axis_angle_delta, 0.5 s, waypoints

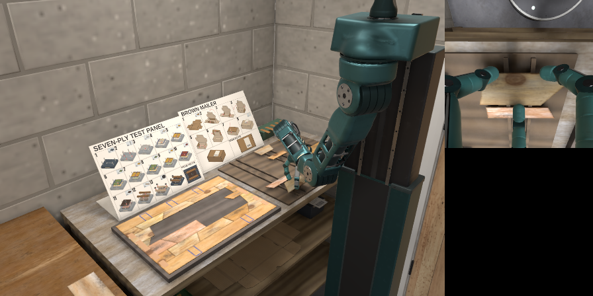R -172 -333 61, 0 0 -100, 85 -53 0, 64, tips 0 -38 152, 34 20 152, -37 21 152. Base. Camera 976 400 867, -63 -64 -44, -70 71 -3

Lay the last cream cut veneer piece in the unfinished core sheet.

position: 0.0 0.0 1.8; rotation: 0.72 -0.68 0.18 0.1; gripper: 4.9; thumb: 0.0 0.1 0.0; index: -0.3 -0.2 -0.1; middle: 0.5 -0.3 -0.1
base: 0.0 0.0 0.0
